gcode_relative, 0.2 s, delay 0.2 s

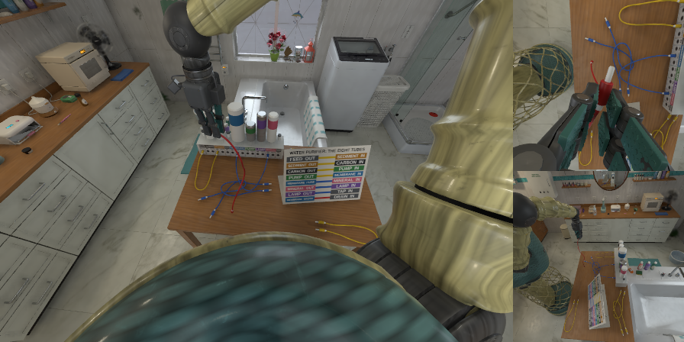R 559 -34 1326, -1 -2 -100, 77 -63 1, 12. Base. Head -18 52. Camera 121 -24 1661, 59 -19 -79, -31 -95 0

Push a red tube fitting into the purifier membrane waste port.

G91 G1 X-0.1 Y0.8 Z-0.3 A0.0 B0.0 C0.0 S0.0
